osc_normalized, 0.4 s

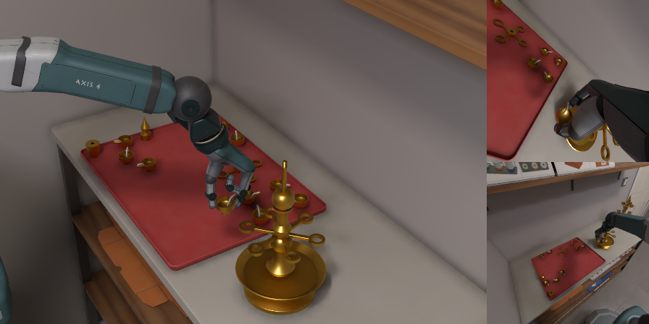R 532 -223 137, -26 -5 -96, 94 -23 -25, 18, tips 15 24 124, 15 69 125, 6 44 64. Base. Camera -29 -1129 930, 46 70 -55, 83 -55 0

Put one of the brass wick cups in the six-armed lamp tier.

[0.373, -0.365, 0.267, -0.007, 0.001, -0.052, 0.94, 0.000, 0.000, 0.000, 0.000, 0.000, 0.000, 0.000, 0.006, -0.003, 0.000, 0.000, 0.000]
